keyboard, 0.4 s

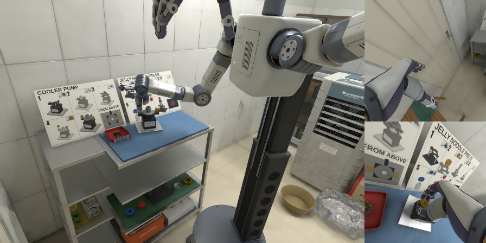R -216 538 1132, 1 100 0, -21 0 98, 24, tips 21 27 124, 23 67 125, 6 66 124, -10 42 56, -22 42 51. L 25 30 377, 0 100 0, 98 0 22, 96, tips 15 12 123, 21 -106 124, 4 -106 125, -13 -107 122, -28 -104 102. Camera 676, 3 47 88, 100 -6 0

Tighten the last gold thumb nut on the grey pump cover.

R> d1 w1 q48 x1 thumb -6 -2 0 index 0 -4 0 middle 0 -2 1 ring 0 -2 7 little 1 -3 7
